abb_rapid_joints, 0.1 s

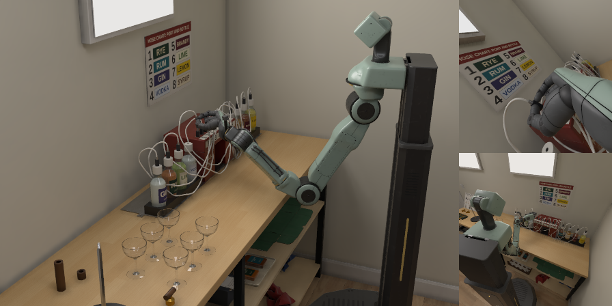R joints -10 23 112 -64 -63 116, 753 -60 293, 99 -12 -9, -10 -97 22, 2, tips 22 41 128, 24 70 130, 8 54 76, -13 52 67. Torso joints 516. Base. Camera 155 2368 1125, 17 -91 -37, -98 -19 0
MoveAbsJ [-10.3,23.4,112.0,-64.3,-62.7,116.1], vmax, fine, tool0;
g_MoveTo 1.6;
Set_thumb [22.3,41.0,128.4];
Set_index [24.3,69.6,130.4];
Set_middle [8.3,53.7,75.8];
Set_ring [-13.4,52.0,66.7];
Set_torso [516.2];
Set_base [0.0,0.0,0.0];

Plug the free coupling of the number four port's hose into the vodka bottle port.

MoveAbsJ [-14.4,25.4,102.0,-75.9,-65.6,134.8], vmax, fine, tool0;
g_MoveTo 0.0;
Set_thumb [23.5,45.4,127.5];
Set_index [25.2,63.9,126.8];
Set_middle [8.3,53.5,75.8];
Set_ring [-13.4,52.0,66.5];
Set_base [0.1,0.0,0.0];
